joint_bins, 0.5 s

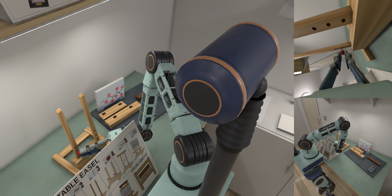R joints 37 63 14 130 98 72 85, 459 124 112, 56 82 -10, -19 0 -98, 15. Torso joints 434. Base. Camera -108 512 1003, 41 -63 -66, -82 -57 4

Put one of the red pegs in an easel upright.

127 129 129 122 129 127 132 0 128 128 128 128
